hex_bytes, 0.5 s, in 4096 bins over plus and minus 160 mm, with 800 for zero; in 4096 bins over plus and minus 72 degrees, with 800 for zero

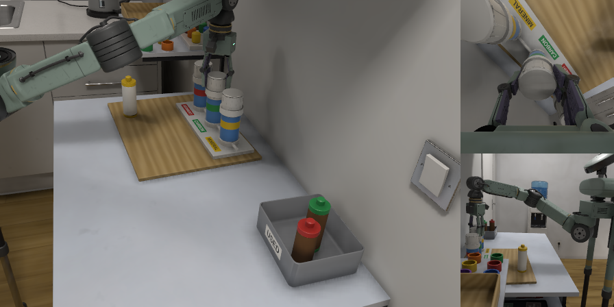R -1 482 1166, 0 100 1, -95 0 30, 57. Base. Camera 652, 4 53 85, 100 -8 0

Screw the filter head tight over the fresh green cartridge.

7FD7F98077FF8067406E1800800800
